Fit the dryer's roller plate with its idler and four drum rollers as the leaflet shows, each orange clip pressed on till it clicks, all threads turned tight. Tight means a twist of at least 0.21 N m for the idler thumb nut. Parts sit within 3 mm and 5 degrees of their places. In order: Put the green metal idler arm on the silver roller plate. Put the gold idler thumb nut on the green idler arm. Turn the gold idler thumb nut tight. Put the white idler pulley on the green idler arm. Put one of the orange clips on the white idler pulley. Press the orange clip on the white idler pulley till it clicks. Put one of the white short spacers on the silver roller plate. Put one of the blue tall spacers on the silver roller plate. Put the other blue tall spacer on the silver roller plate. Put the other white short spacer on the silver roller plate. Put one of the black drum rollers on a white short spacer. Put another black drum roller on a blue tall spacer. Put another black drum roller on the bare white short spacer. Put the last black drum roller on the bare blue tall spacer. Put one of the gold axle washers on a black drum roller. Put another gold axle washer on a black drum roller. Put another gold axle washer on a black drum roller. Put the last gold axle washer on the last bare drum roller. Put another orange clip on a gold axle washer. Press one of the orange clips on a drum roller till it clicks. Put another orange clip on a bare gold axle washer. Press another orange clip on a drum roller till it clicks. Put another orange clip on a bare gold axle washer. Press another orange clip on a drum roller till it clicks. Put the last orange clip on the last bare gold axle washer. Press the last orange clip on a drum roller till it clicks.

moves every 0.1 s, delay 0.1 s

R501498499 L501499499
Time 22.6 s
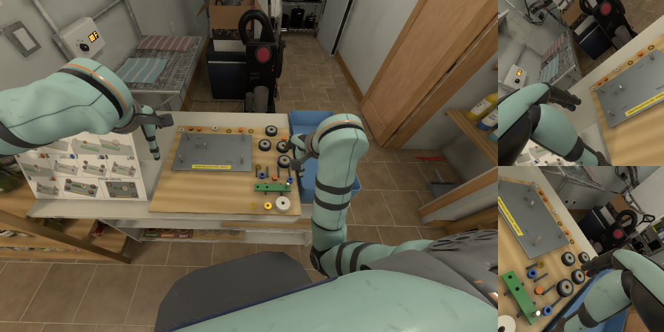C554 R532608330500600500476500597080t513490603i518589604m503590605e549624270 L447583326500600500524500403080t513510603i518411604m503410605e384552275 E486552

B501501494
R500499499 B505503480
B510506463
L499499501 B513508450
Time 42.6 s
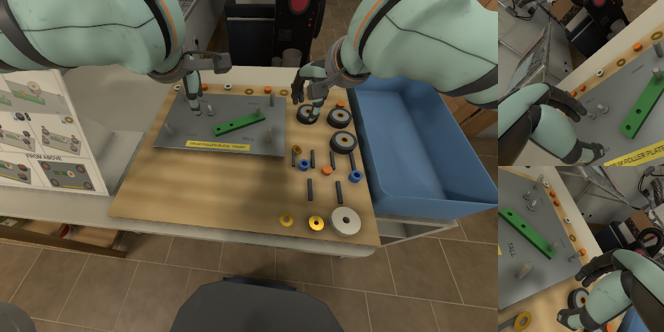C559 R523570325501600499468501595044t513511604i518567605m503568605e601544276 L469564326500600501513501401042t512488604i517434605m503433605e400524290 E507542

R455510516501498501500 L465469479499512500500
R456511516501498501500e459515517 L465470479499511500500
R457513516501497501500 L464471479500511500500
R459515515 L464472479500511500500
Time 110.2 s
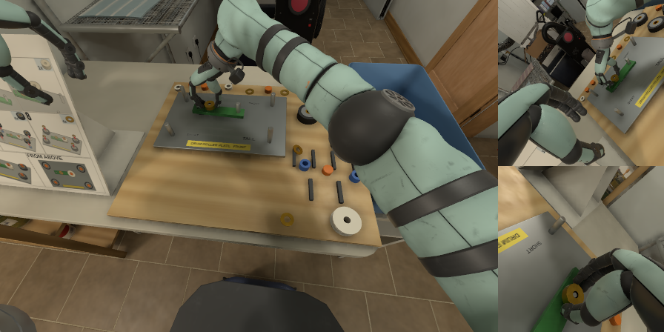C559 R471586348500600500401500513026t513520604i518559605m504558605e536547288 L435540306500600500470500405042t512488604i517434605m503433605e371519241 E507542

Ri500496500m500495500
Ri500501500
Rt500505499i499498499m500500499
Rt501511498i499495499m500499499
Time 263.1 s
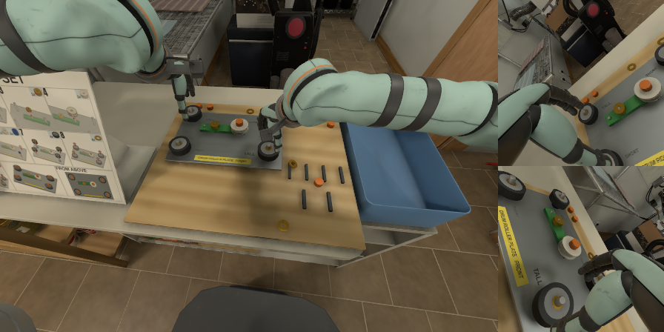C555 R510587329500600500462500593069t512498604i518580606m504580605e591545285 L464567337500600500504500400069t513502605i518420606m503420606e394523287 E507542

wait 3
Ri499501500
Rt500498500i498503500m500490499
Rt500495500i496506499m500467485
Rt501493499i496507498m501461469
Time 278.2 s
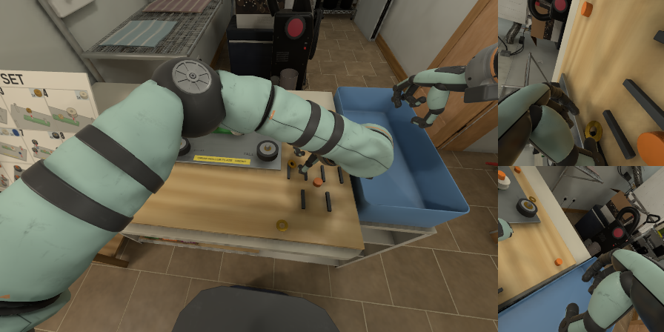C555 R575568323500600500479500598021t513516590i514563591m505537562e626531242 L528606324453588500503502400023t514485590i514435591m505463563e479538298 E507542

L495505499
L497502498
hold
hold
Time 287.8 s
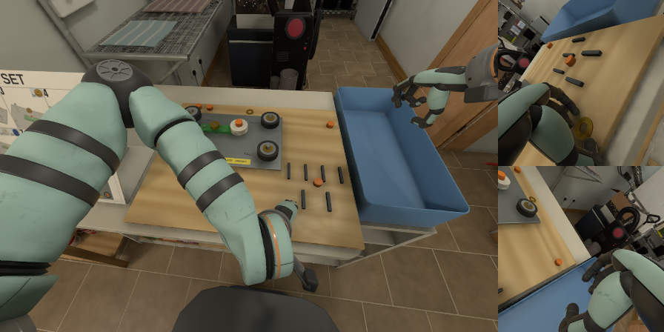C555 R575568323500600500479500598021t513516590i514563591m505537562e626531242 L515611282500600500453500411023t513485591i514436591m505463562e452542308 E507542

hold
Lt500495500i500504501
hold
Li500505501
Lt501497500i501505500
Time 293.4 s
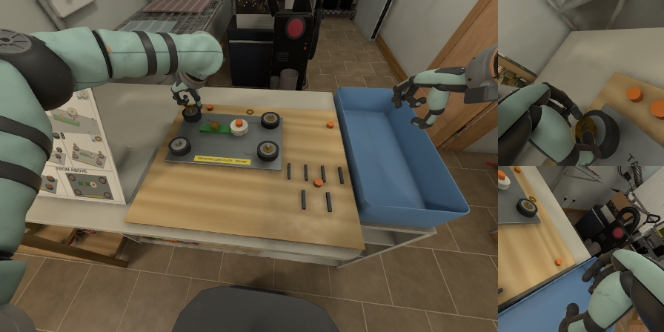C555 R575568322500600500479500598021t513516590i514563591m505537562e627531241 L451596370500600500595500470011t515478591i515445592m505463555e428532306 E507542

L499502498
L499501499
hold
hold
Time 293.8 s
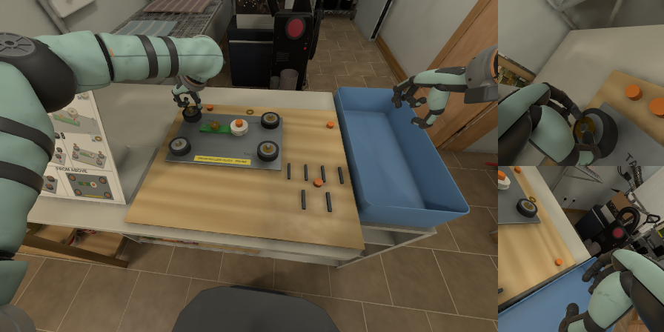C555 R575568322500600500479500598021t513516590i514563591m505537562e627531241 L451597370500600500595500470011t515478591i515445592m505463555e428533306 E507542

L499501499
L499503498
L499504499
L499503499499500500500
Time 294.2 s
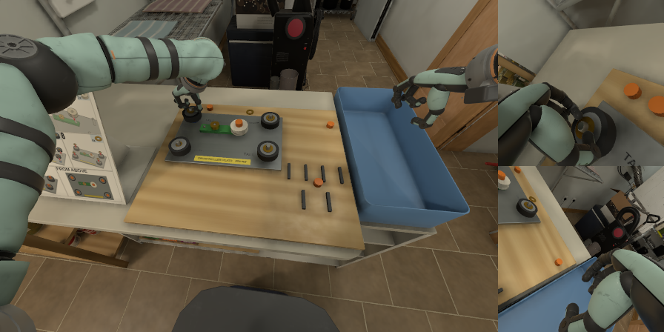C555 R575568323500600500479500598021t513516590i514563591m505537562e627531241 L451598370500600500595500470011t515478591i515445592m505463555e428533306 E507542

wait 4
L499500499
hold
hold
Lt500498499i500502499
Lt499500500i500501500
Lt500501500i500499500
Lt500502500i500498500
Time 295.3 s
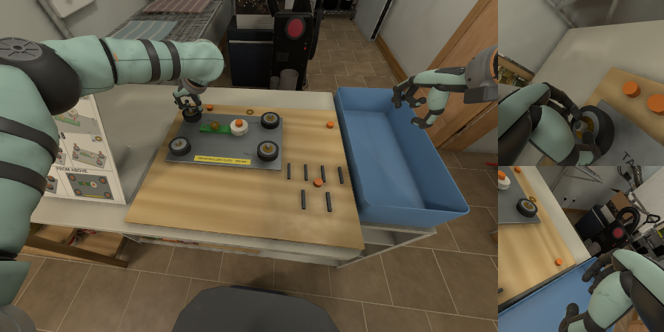C555 R575568323500600500479500598021t513516590i514563591m505537562e626531242 L451599370500600499595500470011t515478591i515445591m505463555e428534307 E507542

Lt500503500i500497500
Lt500504500i500496500
Lt499509501i499491500m500500503
Lt498509501i498490500m500500505
Lt499507500i498491501m500500505
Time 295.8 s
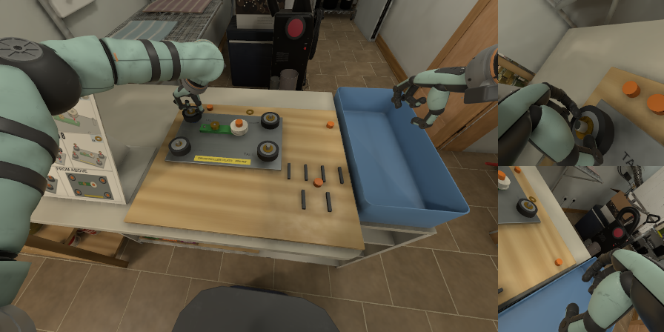C555 R575568323500600500479500598021t513516590i514563591m505537562e626531242 L451599370500600499595500470020t514484591i515439591m505463556e428534307 E507542

Lt499505500i498494501m500500505
Lt500501500i499498501
L500499499t500497500i500502500
L501494500t501495499i501505499m500500498
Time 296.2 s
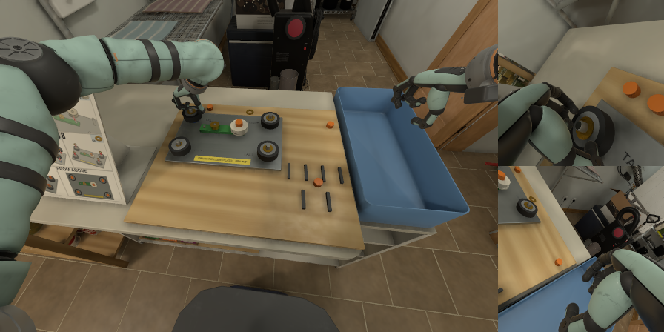C555 R575568323500600500479500598021t513516590i514563591m505537562e626531242 L451599370500600499595500470028t513488591i513433591m505464562e428534307 E507542

L503487501500501500500
L506483502501508500500m500500497
L511485504501519500500t500498500i500502500m500500497
L514489506500526500500t500502501i500498501m500500503
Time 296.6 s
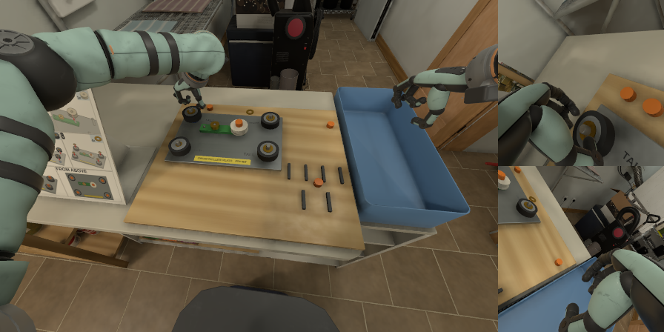C555 R575568322500600500479500598021t513516590i514563591m505537562e626531241 L454594371500600500592500461021t514484590i514438590m505463559e428532306 E507542

L516494507500528500500
L517497508500528500500
L517499508500529500500t500501500
L517500507500529499500
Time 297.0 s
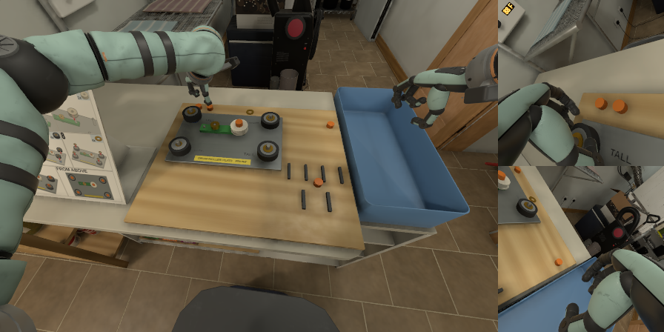C555 R575568323500600500479500598021t513516590i514563591m505537562e627531241 L461592375499600499567500426023t514486591i514436591m505464562e425533306 E507542

L517501505500528499500
L517501505501529499500
L518502505501529499500
L518503504500529499500
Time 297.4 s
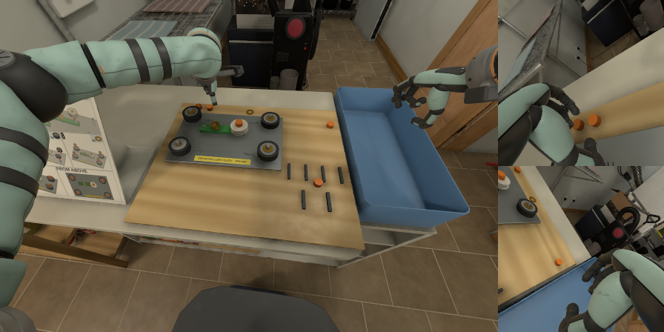C555 R575568322500600500479500598021t513516590i514563591m505537562e627531241 L470593378499600500529500404023t514486590i514436591m505463562e421537305 E507542

L518504504500529499500
L518504504500528499500
L518504503500528499500
L518504502500529499500
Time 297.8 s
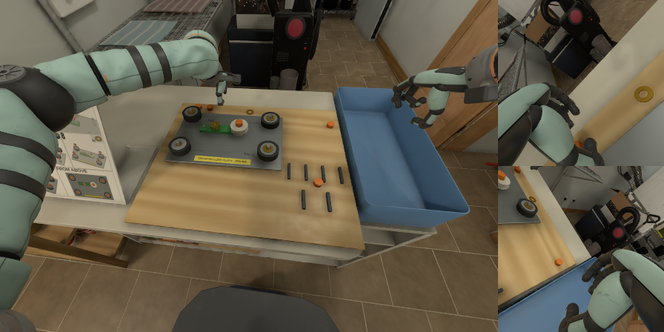C555 R575568322500600500479500598021t513516590i514563591m505537562e627531241 L478596380499600500485499401023t514486590i514436591m505463562e420542306 E507542

L518504502500529499500
L518505501500528499500
L517505501500528499500
L518504501500529499500
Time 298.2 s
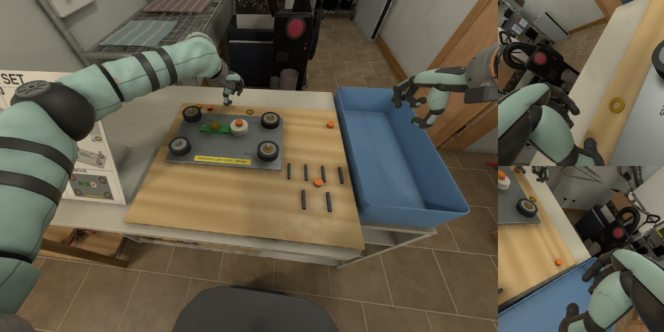C555 R575568322500600500479500598021t513516590i514563591m505537562e627531241 L486598381499600500444499417023t514486590i514436591m505463562e423548307 E507542

L518504500501529499500
L518504500501528500500
L518504500500528500500
L514503498500522500500
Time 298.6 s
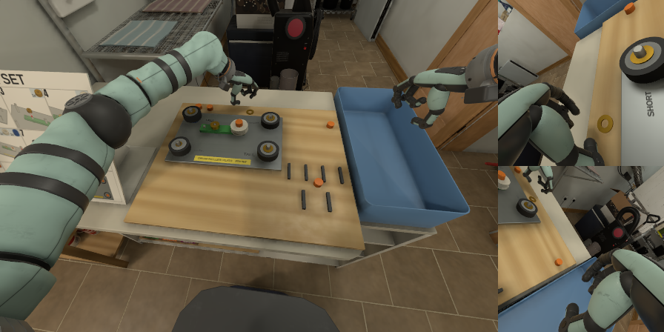C555 R575568322500600500479500598021t513516590i514563591m505537562e627531241 L494600382500600500417500444023t514486590i514436591m505463562e435555308 E507542

L506502496501511500500
hold
hold
hold
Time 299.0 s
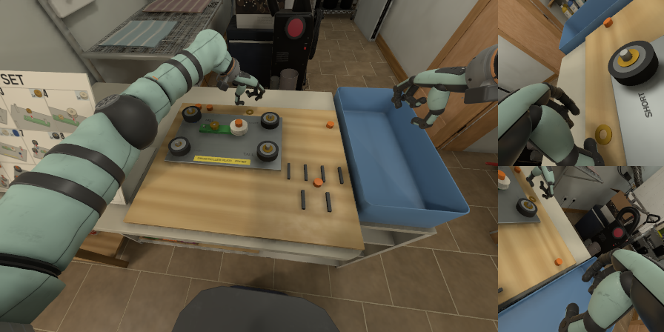C555 R575568322500600500479500598021t513516590i514563591m505537562e626531241 L498601382500600500407500462023t514486590i514436591m505463562e446555308 E507542

hold
L500498497
L500497496
hold
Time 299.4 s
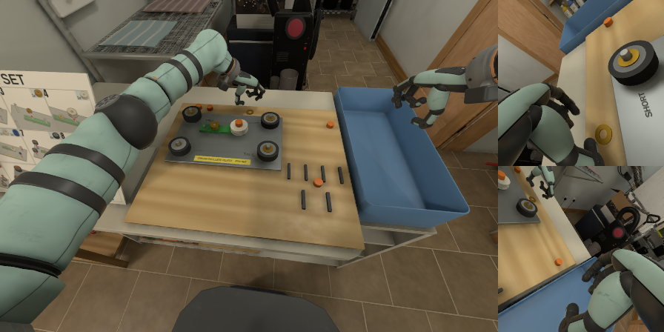C555 R575568322500600500479500598021t513516590i514563591m505537562e626531241 L498601382500600500407500462023t514486590i514436591m505463562e446555308 E507542

hold
L498498497
hold
L499500497
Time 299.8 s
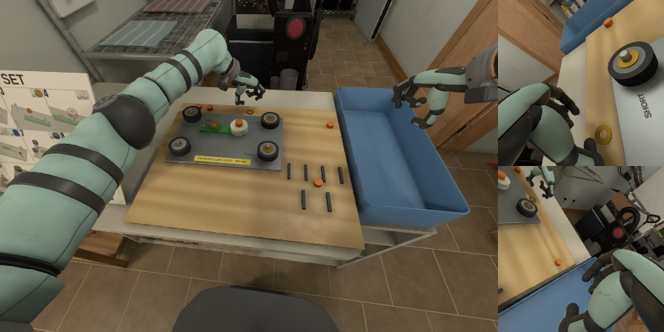C555 R575568322500600500479500598021t513516590i514563591m505537562e626531241 L498601382500600500408500462023t514486590i514436591m505463562e446555308 E507542

L499508497
L498517496
L498519496
L499515497
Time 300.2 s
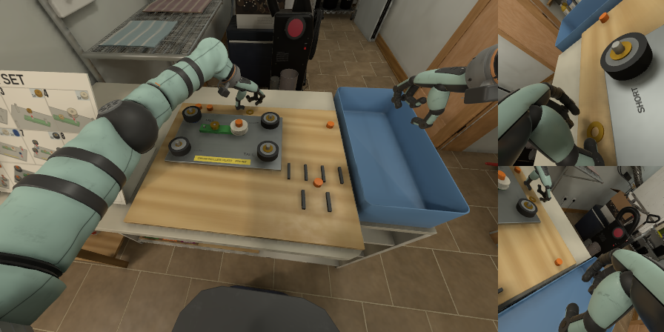C555 R575568322500600500479500598021t513516590i514563591m505537562e626531241 L498607381500600500408500462023t514486590i514436591m505463562e446558308 E507542

L499510497
L499507497
hold
Li499500501
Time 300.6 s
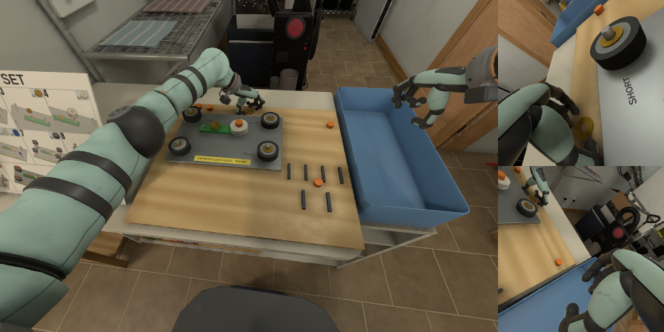C555 R575568322500600500479500598021t513516590i514563591m505537562e626531241 L498611381500600500408500462023t514486590i514436591m505463562e448560307 E507542

hold
hold
Lt500495500i500505501
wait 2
Li500505500
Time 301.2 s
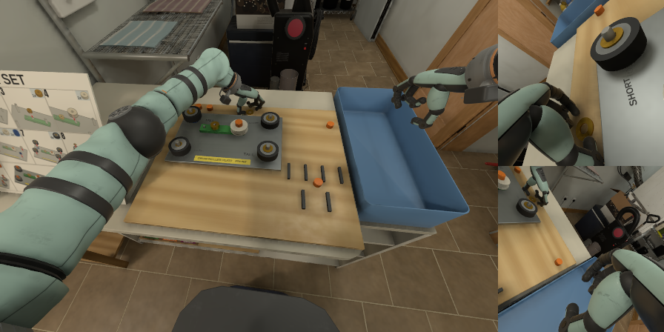C555 R575568323500600500479500598021t513516590i514563591m505537562e626531242 L498611382500600500408500462019t514483590i514438592m505463562e448560307 E507542

Lt501498500i501505500
Li501505500
Lt501498500i501505500
Lt500497500i500505500
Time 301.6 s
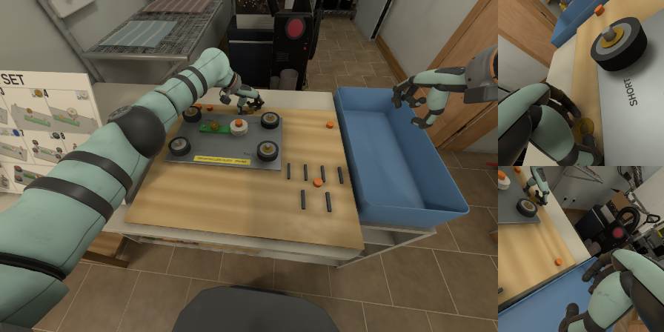C555 R575568323500600500479500598021t513516590i514563591m505537562e626531242 L498611382500600500408500462015t514480590i514441592m505463562e448560307 E507542

Li500505500
Lt500497500i500505500
Lt499501500i500501500
Lt500499499i501503499m500500499
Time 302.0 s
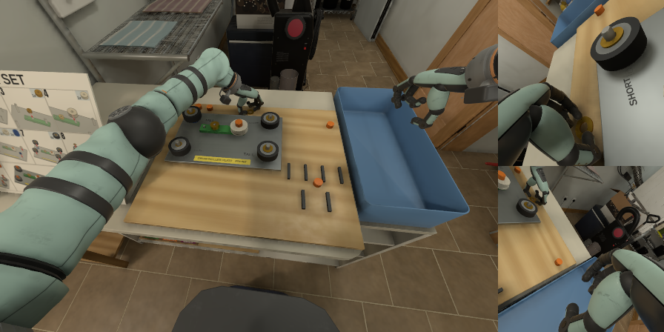C555 R575568323500600500479500598021t513516590i514563591m505537562e626531242 L498611382500600500408500462011t515478591i514444592m505463562e448560307 E507542

Lt500498498i501504498m500500497
Lt500496499
Li500504499m500500497
Lt500497499m500500497
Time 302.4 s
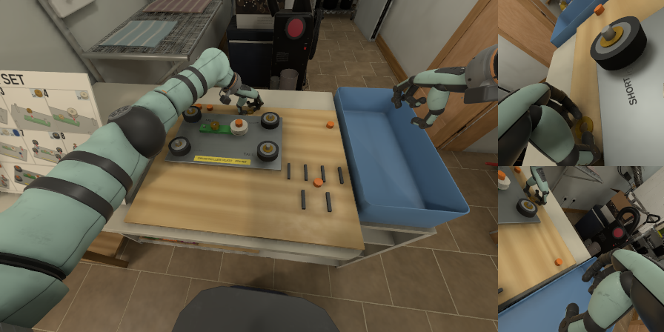C555 R575568323500600500479500598021t513516590i514563591m505537562e626531242 L498611382500600500408500462011t514478590i515445591m505463560e448560307 E507542

hold
Lm500500497
hold
L498498497
L498494497500499500500m500499498
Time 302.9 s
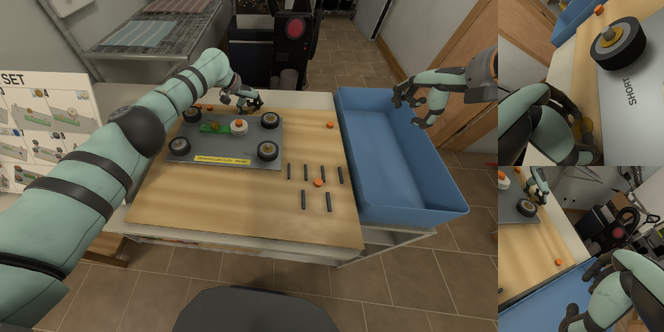C555 R575568323500600500479500598021t513516590i514563591m505537562e626531242 L498611381500600500408500462011t514478591i514445591m505463556e448560307 E507542

L498491497
L498489497500499500500
L499485495500493500500
L499479492500483500500e465489502
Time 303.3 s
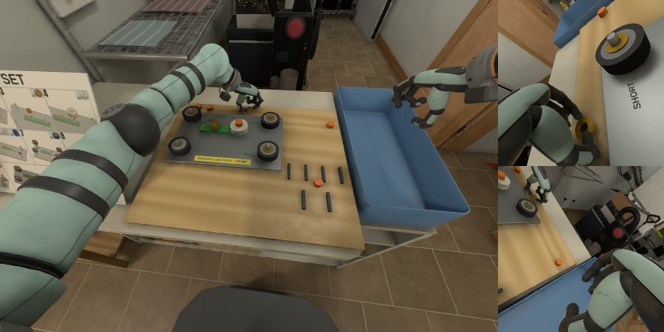C555 R575568322500600500479500598021t513516590i514563591m505537562e626531241 L498608381500600500409500459012t514478591i514445592m505462554e446559307 E507542

L498475482500477500500
L497475467500476499500
L495476457500476499500
L492479452499475499500
